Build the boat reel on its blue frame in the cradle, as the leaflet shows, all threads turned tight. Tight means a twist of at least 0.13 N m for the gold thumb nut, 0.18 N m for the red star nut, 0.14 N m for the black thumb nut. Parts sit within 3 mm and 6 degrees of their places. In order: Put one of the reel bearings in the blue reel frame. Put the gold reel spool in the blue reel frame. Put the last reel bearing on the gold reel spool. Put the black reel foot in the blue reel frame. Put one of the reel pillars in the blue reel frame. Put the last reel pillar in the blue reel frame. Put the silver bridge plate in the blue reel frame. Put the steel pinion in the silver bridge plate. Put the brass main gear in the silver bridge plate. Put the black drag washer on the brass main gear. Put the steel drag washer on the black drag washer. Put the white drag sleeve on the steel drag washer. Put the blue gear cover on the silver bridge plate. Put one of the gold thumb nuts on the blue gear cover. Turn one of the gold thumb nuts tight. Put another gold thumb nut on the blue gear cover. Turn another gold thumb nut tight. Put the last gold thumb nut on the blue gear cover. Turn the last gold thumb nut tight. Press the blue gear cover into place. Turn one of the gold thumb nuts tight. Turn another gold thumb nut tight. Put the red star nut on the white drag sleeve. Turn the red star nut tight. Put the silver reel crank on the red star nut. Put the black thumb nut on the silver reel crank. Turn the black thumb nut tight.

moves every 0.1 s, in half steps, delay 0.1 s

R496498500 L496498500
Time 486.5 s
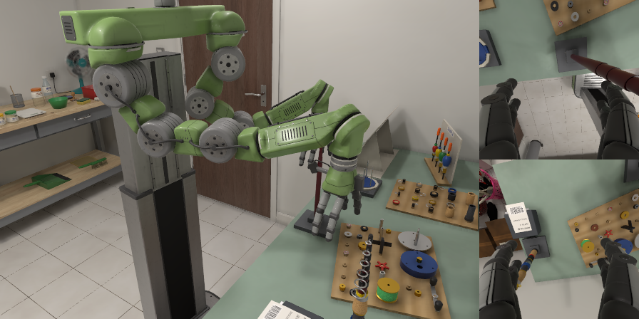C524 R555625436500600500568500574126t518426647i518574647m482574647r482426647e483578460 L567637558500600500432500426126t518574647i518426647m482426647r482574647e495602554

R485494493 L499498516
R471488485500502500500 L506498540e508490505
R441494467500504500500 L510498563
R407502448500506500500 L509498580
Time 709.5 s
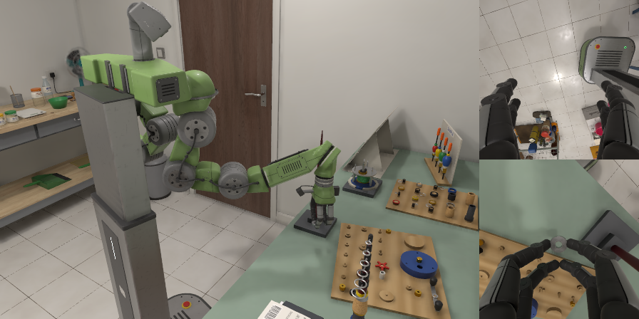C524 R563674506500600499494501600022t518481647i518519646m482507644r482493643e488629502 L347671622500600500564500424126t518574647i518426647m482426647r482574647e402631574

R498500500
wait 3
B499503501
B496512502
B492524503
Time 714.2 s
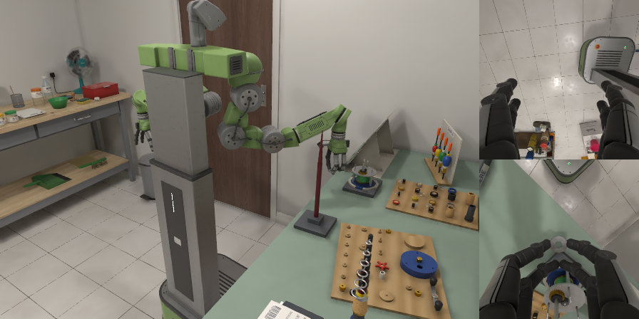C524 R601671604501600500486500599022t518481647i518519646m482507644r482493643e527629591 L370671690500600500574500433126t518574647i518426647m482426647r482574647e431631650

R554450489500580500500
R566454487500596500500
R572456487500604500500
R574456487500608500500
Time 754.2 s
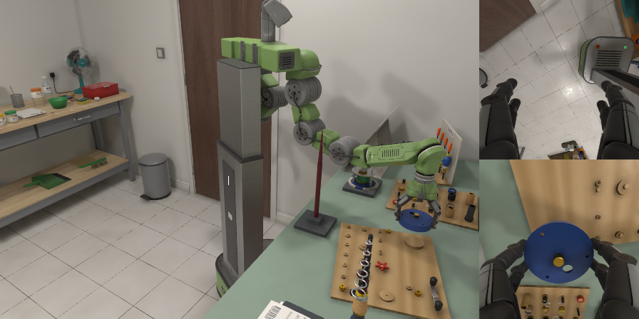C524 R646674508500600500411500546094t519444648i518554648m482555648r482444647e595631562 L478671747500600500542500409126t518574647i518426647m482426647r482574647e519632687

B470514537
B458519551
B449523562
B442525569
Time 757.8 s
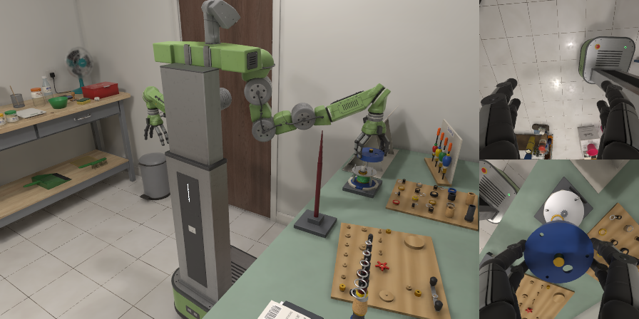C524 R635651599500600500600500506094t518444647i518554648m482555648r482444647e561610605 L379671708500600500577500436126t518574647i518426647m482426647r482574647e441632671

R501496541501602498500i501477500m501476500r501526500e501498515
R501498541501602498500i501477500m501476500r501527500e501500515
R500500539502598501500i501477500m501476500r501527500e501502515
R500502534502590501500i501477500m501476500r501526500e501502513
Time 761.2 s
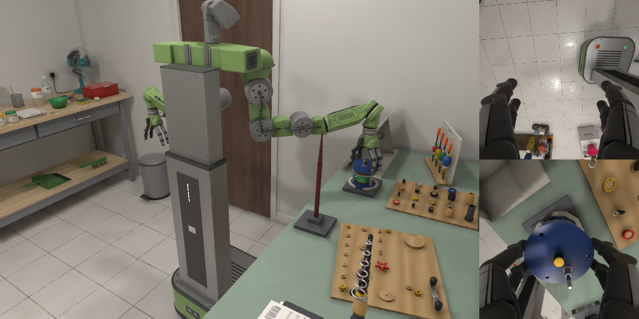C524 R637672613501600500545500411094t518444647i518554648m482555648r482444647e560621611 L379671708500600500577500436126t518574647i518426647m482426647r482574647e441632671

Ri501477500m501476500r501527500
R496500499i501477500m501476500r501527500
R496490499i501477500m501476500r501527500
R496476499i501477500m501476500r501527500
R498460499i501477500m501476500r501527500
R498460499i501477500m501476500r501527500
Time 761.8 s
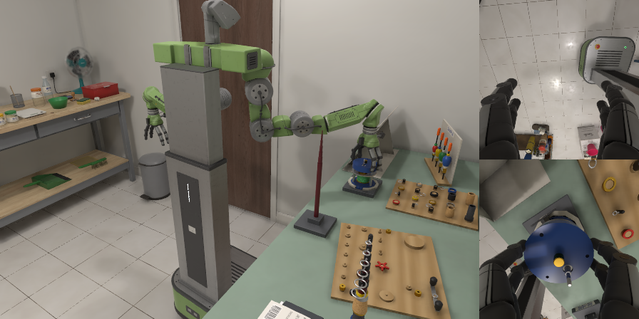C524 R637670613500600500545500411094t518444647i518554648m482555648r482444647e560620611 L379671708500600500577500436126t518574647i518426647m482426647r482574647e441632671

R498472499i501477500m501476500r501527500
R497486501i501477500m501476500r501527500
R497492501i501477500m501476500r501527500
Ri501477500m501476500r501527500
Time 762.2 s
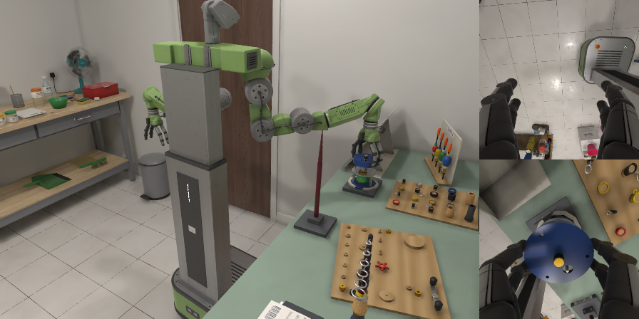C524 R637664613501600500545500411094t518444647i518554648m482555648r482444647e561617611 L379671708500600500577500436126t518574647i518426647m482426647r482574647e441632671

Ri501477500m501476500r501527500
Ri501477500m501476500r501527500
R498498499i501477500m501476500r501527500
R498504499i501477500m501476500r501527500
R498510499i501477500m501476500r501527500
R496520499i501477500m501476500r501527500
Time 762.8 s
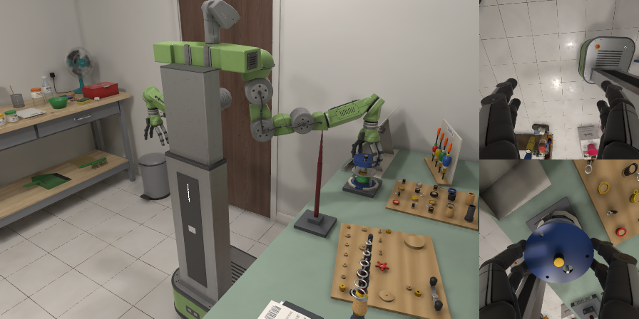C524 R637665613500600500545500411094t518444647i518554648m482555648r482444647e561617611 L379671708500600500577500436126t518574647i518426647m482426647r482574647e441632671

R496524499500500500500i501477500m501476500r501527500
R496526499i501477500m501476500r501527500
R498520499i501477500m501476500r501527500
R498516499i501478500m501476500r501527500
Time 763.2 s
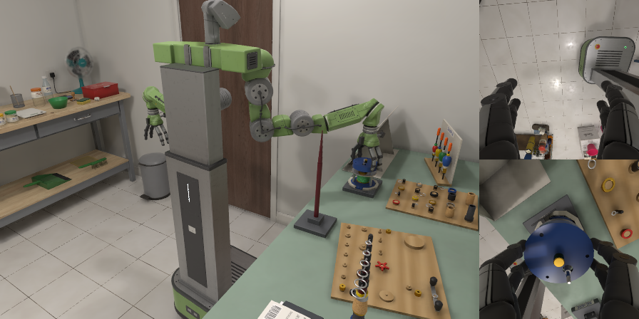C524 R637671613500600500545500411094t518444647i518554648m482555648r482444647e560620611 L379671708500600500577500436126t518574647i518426647m482426647r482574647e441632671

R498508499i501478500m501476500r501527500
Ri501478500m501476500r501527500
Ri501477500m501476500r501527500
Ri501477500m501476500r501527500
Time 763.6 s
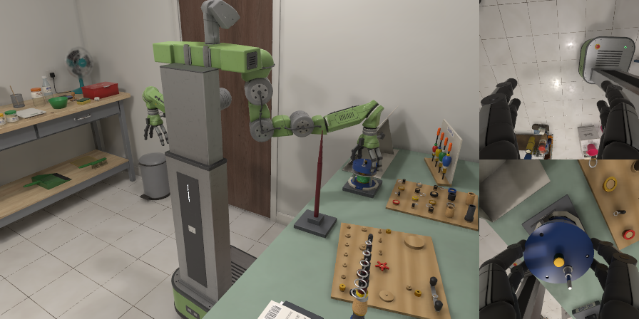C524 R637672613500600500545500411094t518444647i518554648m482555648r482444647e560620611 L379671708500600500577500436126t518574647i518426647m482426647r482574647e441632671

Ri501477500m501476500r501527500
R496494499i501477500m501476500r501527500
R496482499i501478500m501476500r501527500
R496470499i501478500m501476500r501527500
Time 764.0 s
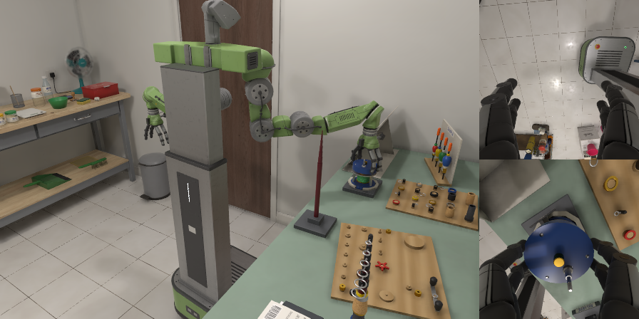C524 R637672613500600500545500411094t518444647i518554648m482555648r482444647e560620611 L379671708500600500577500436126t518574647i518426647m482426647r482574647e441632671

R496460499i501478500m501476500r501527500
R498462499i501477500m501476500r501527500
R500472500i501477500m501476500r501527500
R498484499i501477500m501476500r501527500
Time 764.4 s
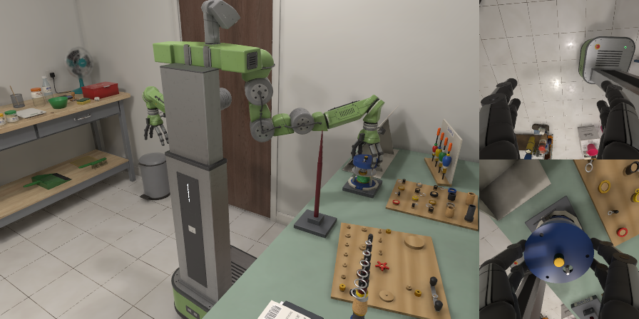C524 R637665613500600500545500411094t518444647i518554648m482555648r482444647e560617611 L379671708500600500577500436126t518574647i518426647m482426647r482574647e441632671

Ri502478500m502476500r501527500
Ri502478500m502476500r502527500
Ri502478500m502476500r502527500
Ri502477500m502476500r502527500
R497500501i502477500m502476500r502527500
R499504502i502478500m502476500r502527500
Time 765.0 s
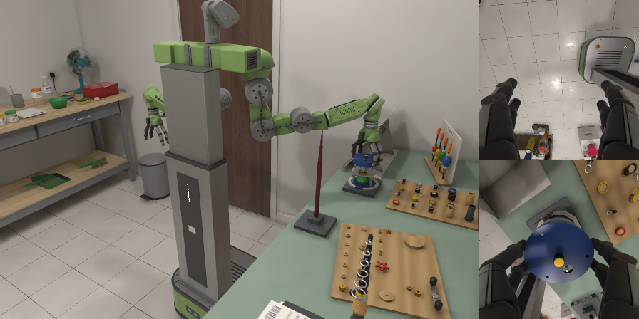C524 R637664613500600500545500411094t518444647i518554648m482555648r482444647e561616611 L379671708500600500577500436126t518574647i518426647m482426647r482574647e441632671

R499510502500498500500i502478500m502476500r502527500
R498518499i502478500m502476500r502527500
R498524499i502478500m502476500r502527500
R496526499i502478500m502476500r502527500
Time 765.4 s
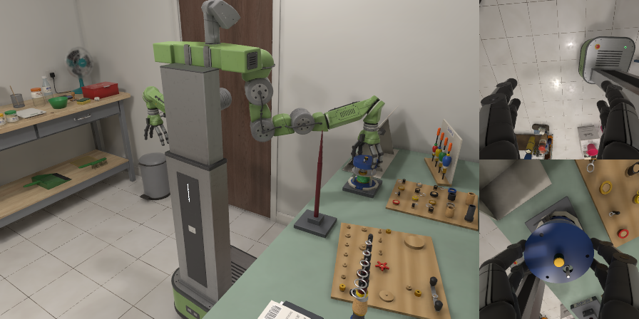C524 R637668613500600500546500411094t518444647i518554648m482555648r482444647e561617611 L379671708500600500577500436126t518574647i518426647m482426647r482574647e441632671

R498522499i502478500m502476500r502527500
R498516499i502478500m502476500r502527500
R498508499i502478500m502476500r502527500
Ri502478500m502476500r502527500
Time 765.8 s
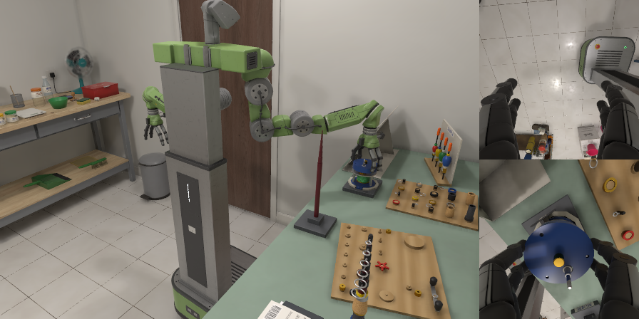C524 R637672613500600500546500411094t518444647i518554648m482555648r482444647e561620611 L379671708500600500577500436126t518574647i518426647m482426647r482574647e441632671

Ri502478500m502476500r502527500
Ri502478500m502476500r502527500
Ri502478500m502476500r502527500
R498500499i502478500m502476500r502527500
R498506499i502478500m502476500r502527500
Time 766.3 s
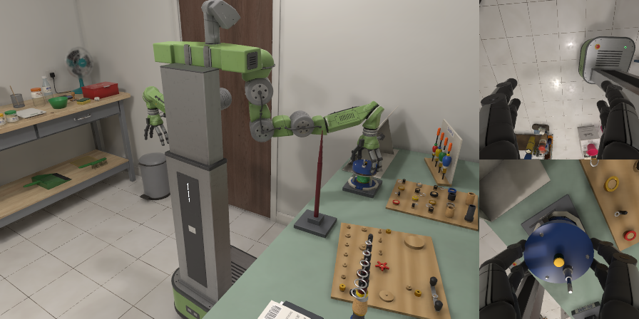C524 R637673613500600500545500411094t518444647i518554648m482555648r482444647e560620611 L379671708500600500577500436126t518574647i518426647m482426647r482574647e441632671

R498510499i502478500m502476500r502527500
R498510499i502478500m502476500r502527500
Ri502478500m502476500r502527500
Ri502478500m502476500r502527500
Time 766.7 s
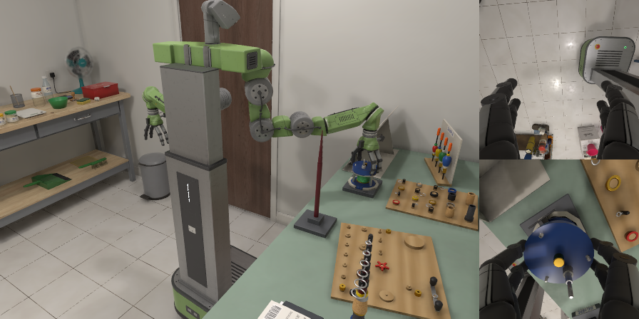C524 R637674613500600500545500411094t518444647i518554648m482555648r482444647e560621611 L379671708500600500577500436126t518574647i518426647m482426647r482574647e441632671

Ri502478500m502476500r502527500
Ri502478500m502476500r502527500
Ri502478500m502476500r502527500
R498502499t500507501i501489501m501488501r501513501
Rt500501500i500499500m500499500r500500501
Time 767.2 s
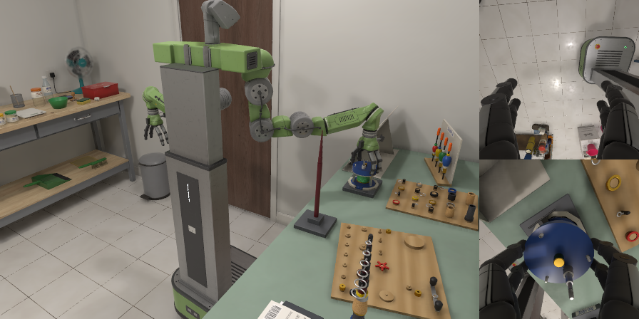C524 R637675613500600500545500411094t518444647i518554648m482555648r482444647e560621611 L379671708500600500577500436126t518574647i518426647m482426647r482574647e441632671

Rt500499500i500501500m500501500r500499500
Rt500498500i500501500m500502500r500499500
Rt500498500i500502500m500502500r500499500
R498498499500500500500t500498500i500502500m500502500r500498500
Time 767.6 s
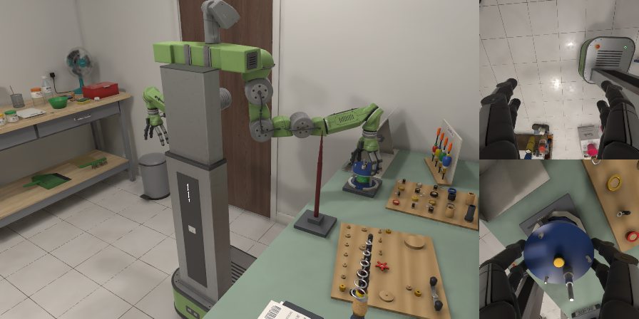C524 R637675613500600500546500411099t519442647i518557648m482558647r482442647e560621611 L379671708500600500577500436126t518574647i518426647m482426647r482574647e441632671

Rt500498500i500503500m500502500r500497500
Rt500497500i500502500r500498500
Ri500502500
Ri500502499m500501499r500499499
Rt500499499i500502499m500502499
Ri500502499
hold
Rr500499500
hold
R498484499
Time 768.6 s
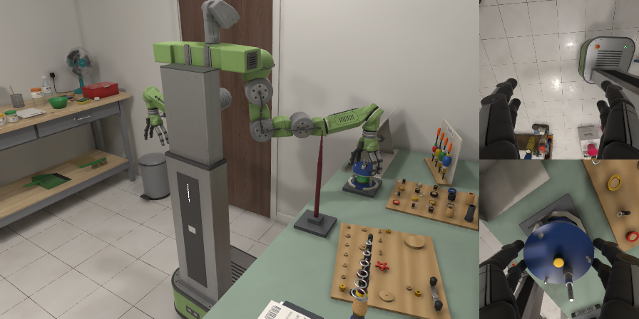C524 R637675613500600500546500411108t519438646i518561647m482561647r482438647e560621611 L379671708500600500577500436126t518574647i518426647m482426647r482574647e441632671

R498458499
R498440493500494500500t500507500i500494500m500494500r500505500
R498440484500484500500t500512500i500489500m500489500r500511500
R497456463500464500500t500512500i500488500m500488500r500512500
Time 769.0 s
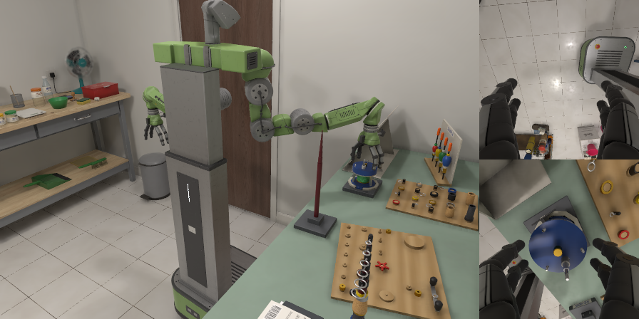C524 R637667613500600500548500412102t519441646i518559647m482559647r482440647e561618611 L379671708500600500577500436126t518574647i518426647m482426647r482574647e441632671

R498476439500440500500t500508500i500488500m500488500r500512500
R499492420500422500500t500504500i500488500m500488500r500512500
R498502411500412500500t500503500i500488500m500488500r500512500e511524466 Le500498500
R497512407500408500500t500505500i500488500m500488500r500512500e513532462 Le500496500
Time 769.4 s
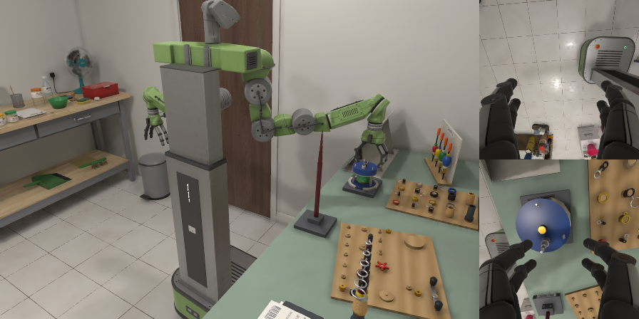C524 R637662600500600500582500443077t519451646i518544647m482544647r482455647e562616607 L379671708500600500577500436126t518574647i518426647m482426647r482574647e441632671

R497520407500408500500t500508500i500488500m500488500r500512500e513534462 Le500496500
R499522408498408499500t500509500i500488500m500488500r500512500e513532460 Le500496500
R497524407498406499500t500509500i500488500m500488500r500512500e513530460
R497524409498406499500t500512500i500489500m500489500r500512500e514530458 Le500502500
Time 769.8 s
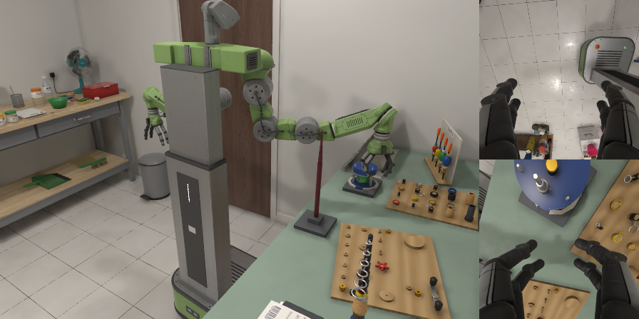C524 R637667580500600500600500505055t519460646i518531647m482531647r482468647e565623599 L379671708500600500577500436126t518574647i518426647m482426647r482574647e442631671

R497524409498408499500t500512500i500495500m500495500r500505500
R497524409498408499500t500512500i500495500m500495500r500505500
R497524409500406500500t500502500i500498500m500498500
R499524409500406500500t500503499i500490498m500490498r500511498
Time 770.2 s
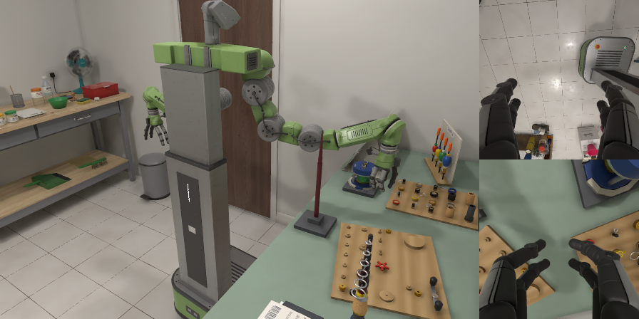C524 R637673558499600501569500572032t519474646i518522647m482522647r482477647e569629587 L379671708500600500577500436126t518574647i518426647m482426647r482574647e442631671

R499522409499406497500t500502500i500499500m500499500r500502500
R497524409499406497500t500504500
R497524409499406497500t500504501
R498524411498410499500t500501499i500498499m500498499r500502499
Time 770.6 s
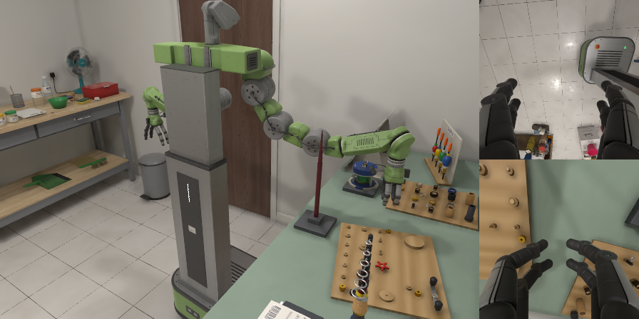C524 R637678539499600501509499600027t519477646i518520646m482520646r482480647e572628577 L379671708500600500577500436126t518574647i518426647m482426647r482574647e441631671

R500526416499414497500t500507498i500488496m500488496r500512496
R499532431497428497500t500502500i500501500m500501500r500499500
R499540452497450497500t500501501
R499534474496472499500
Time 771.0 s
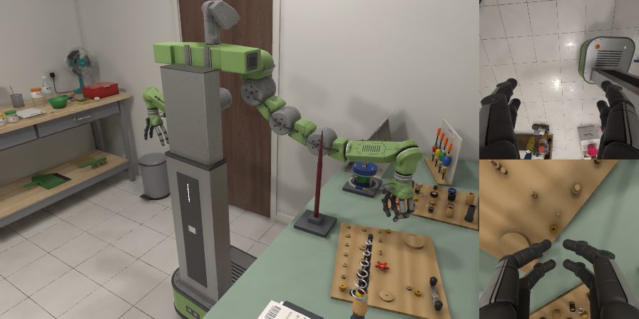C524 R637686524500600501459499591021t519480646i518517646m482517646r482483646e574624568 L379671708500600500577500436126t518574647i518426647m482426647r482574647e441631671

R499516491498488499500
hold
hold
hold
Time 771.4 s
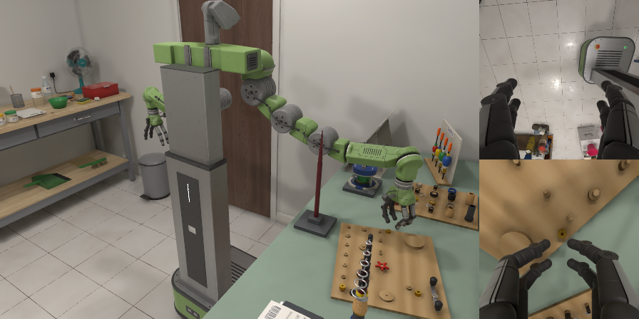C524 R637688523500600500455500589025t519479647i518521646m482521646r482480646e575623567 L379671708500600500577500436126t518574647i518426647m482426647r482574647e441631671

hold
R501500503
hold
hold
hold
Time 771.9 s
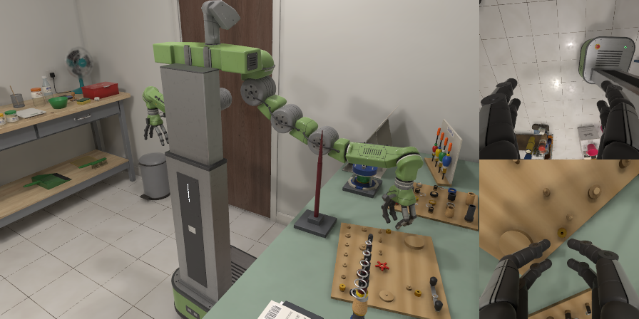C524 R638688523500600500455500589026t519479647i518521646m482521646r482479646e575623568 L379671708500600500577500436126t518574647i518426647m482426647r482574647e441631671

R488498504e492498503
R481498505
R483498504
hold
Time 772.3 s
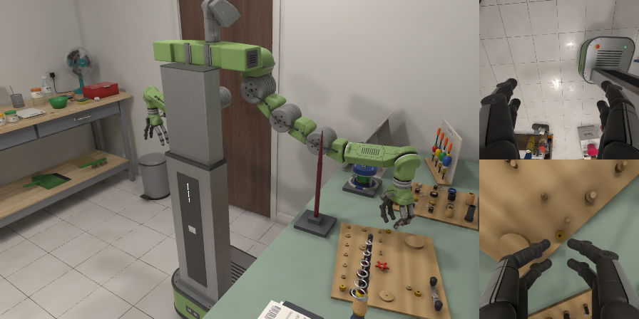C524 R635688524500600500455500589026t519479647i518521646m482521646r482479646e572624569 L379671708500600500577500436126t518574647i518426647m482426647r482574647e442631671

hold
hold
R497508501
R497518501
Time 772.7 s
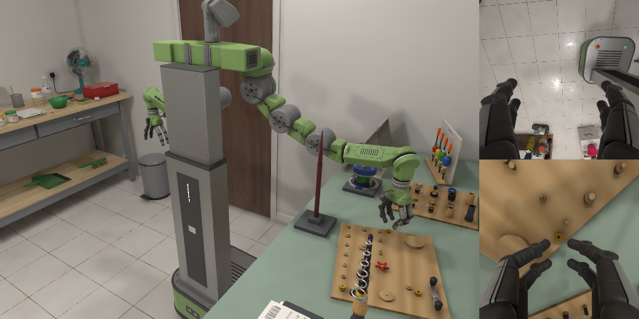C524 R635689524500600500455500589026t519479647i518521646m482521646r482479646e572624569 L379671708500600500577500436126t518574647i518426647m482426647r482574647e442631671

R496528500
R498530499
R498524499
R497514501t500503500i500498500m500498500r500502500
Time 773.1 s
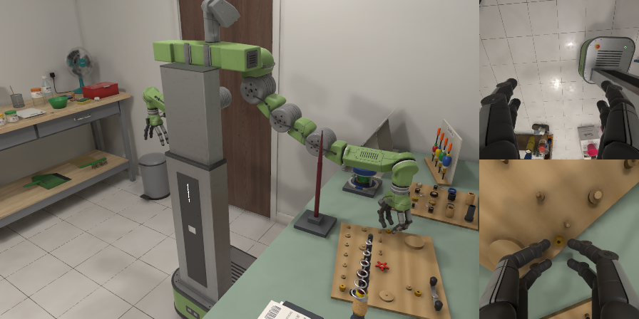C524 R635694524500600500455499589026t519479647i518521646m482521646r482479646e573624568 L379671708500600500577500436126t518574647i518426647m482426647r482574647e442631671

R497504501498500499500t500505500i500496500m500496500r500505500
Rt500505500
Rt500505500i500496500m500496500r500505500
Rt500505500i500496500m500496500r500505500
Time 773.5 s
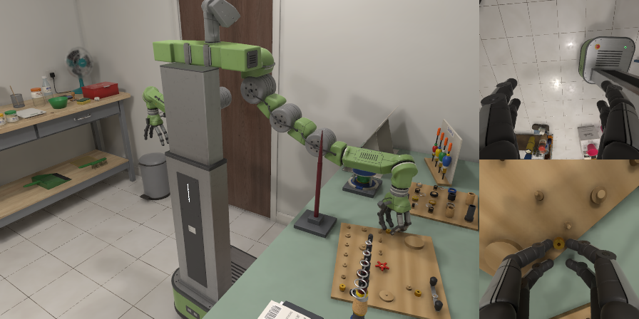C524 R635696524500600500455500589017t519484647i518517646m482517646r482484646e573625568 L379671708500600500577500436126t518574647i518426647m482426647r482574647e442631671

Rt500505500i500496500m500496500r500505500
Rt500499500i500501500m500496500r500505500
Rm500496500r500505500
Rt500499499m500496500r500505500
